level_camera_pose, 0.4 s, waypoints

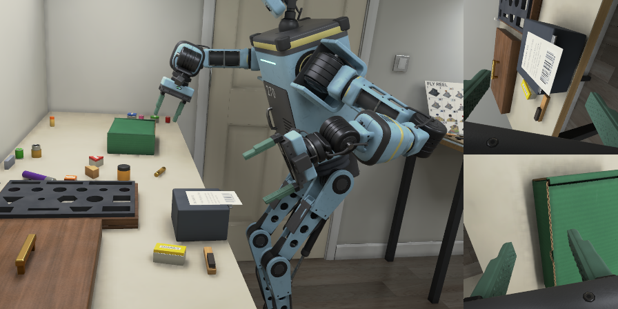R -205 304 1455, -32 94 -10, -90 -34 -27, 60. L 88 309 888, -85 49 -20, 48 87 11, 110. Base. Camera 434, 2 28 96, 100 -9 0
R449576614468594490410466473060 L522577472415549480548587511110 B500500500

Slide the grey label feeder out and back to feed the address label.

L512582470
